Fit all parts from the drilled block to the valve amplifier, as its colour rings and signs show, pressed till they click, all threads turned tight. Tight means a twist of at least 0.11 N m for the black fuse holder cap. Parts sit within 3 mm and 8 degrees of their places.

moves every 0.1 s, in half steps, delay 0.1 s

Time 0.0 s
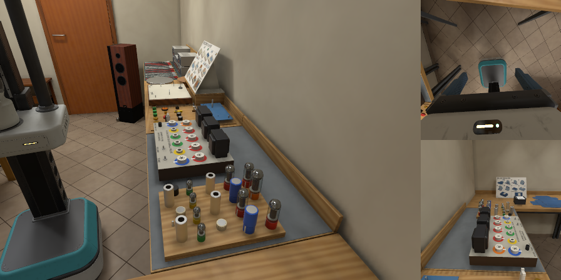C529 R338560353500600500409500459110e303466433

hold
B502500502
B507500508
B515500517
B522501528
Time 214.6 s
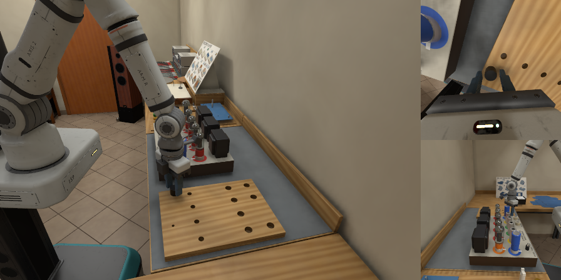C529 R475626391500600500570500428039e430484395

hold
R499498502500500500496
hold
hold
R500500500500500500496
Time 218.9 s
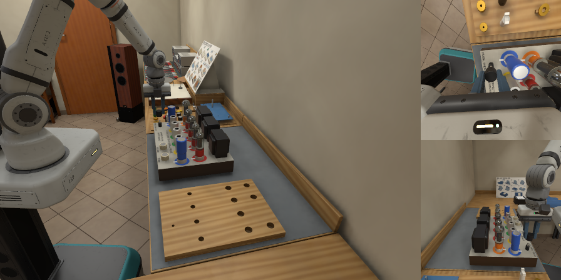C529 R445603492500600500597500525026e402478441

hold
hold
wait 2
R500504500
R500508500
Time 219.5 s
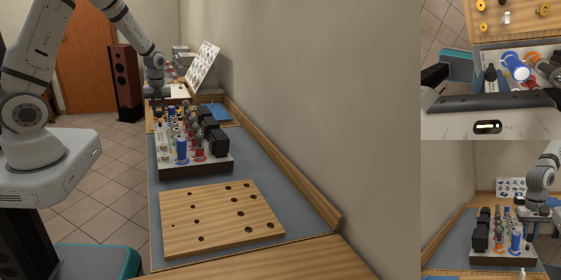C529 R445604492500600500597500525026e403478441

R500512500
R500514500
R500516500
R500518500
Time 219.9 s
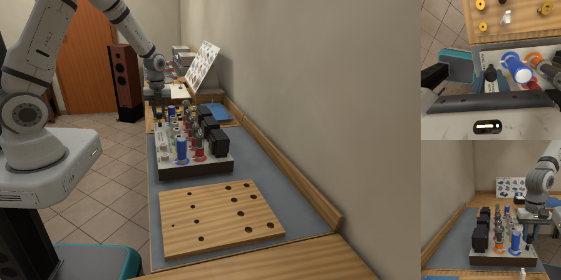C529 R445606492500600500597500525026e404479443

R500518500
R500518500
R500516500
R500514500
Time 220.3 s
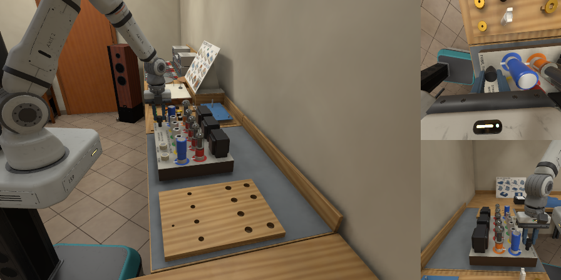C529 R445610492500600500597500525026e405481445

R500510500
hold
hold
R500506500500546500500
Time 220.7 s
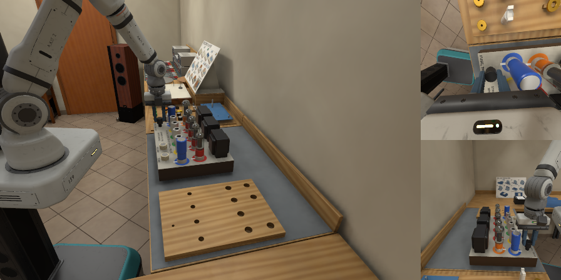C529 R445612492500600500597500525026e406482445

R500506500500592500500
R500506500500612500500
R500506500500614500500
R500506500500614500500
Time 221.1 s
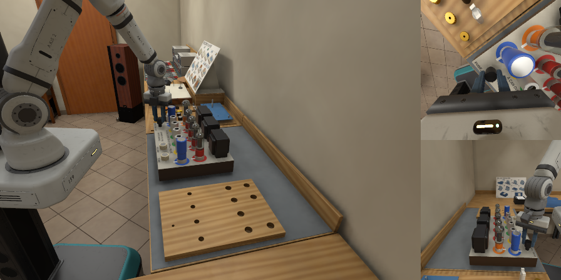C529 R445612492500600500593500463026e406482445

R500506500500614500500
R500506500500616500500
R500506500500616500500
R500506500500614500500
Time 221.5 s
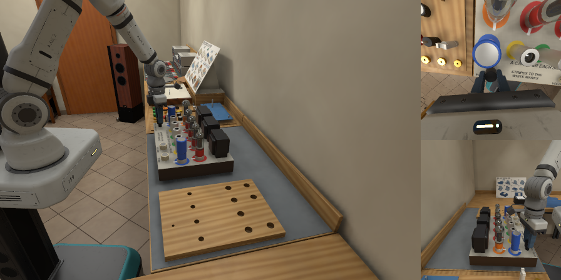C529 R445612492500600500535500407026e406482445

R500506500500614500500
R500506500500614500500
R500506500500614500500
R500506500500616500500
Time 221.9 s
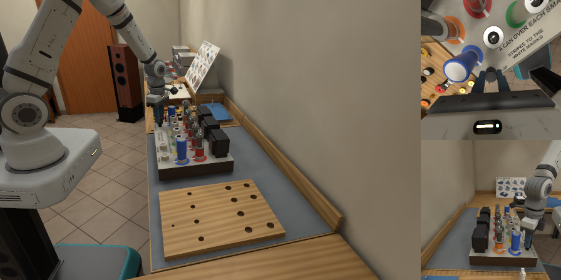C529 R445612492500600500455500410026e406482445

R500506500499616502500
R500506500499614502500
R500506500498614499500
R500506500498614499500
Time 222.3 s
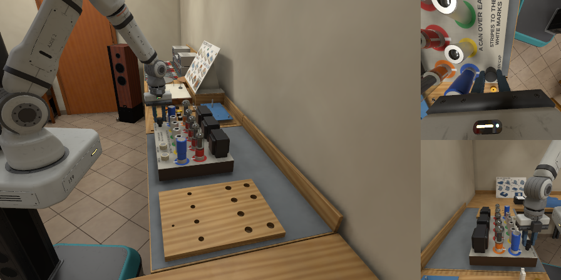C529 R445612492500600500404500473026e406482445

R500506500500610500500
R500506500500580500500
R500506500500546500500
R500506500500522500500
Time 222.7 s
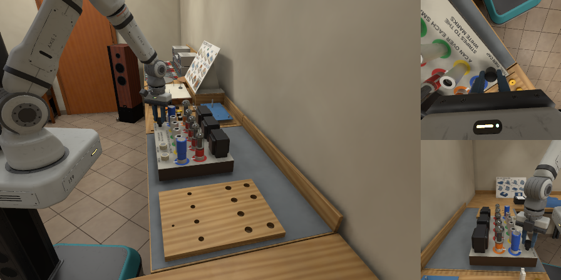C529 R445612492500600500407500538026e406482445

hold
hold
R500500500
hold
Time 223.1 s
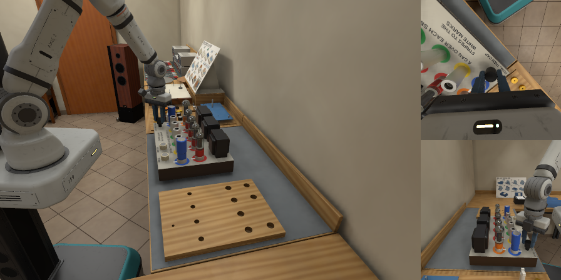C529 R445612492500600500410500543026e406482445

hold
hold
R500500500500500500510
hold
hold
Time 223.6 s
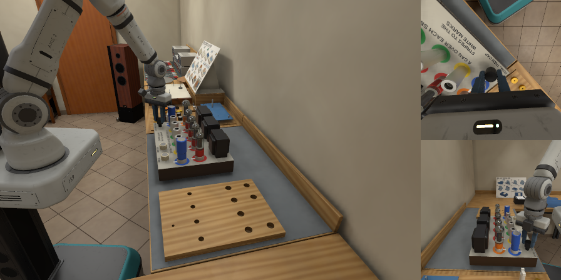C529 R445612492500600500410500543026e406482445

hold
R500500500500496500500
R500502500500462500500
R500504500500420500500
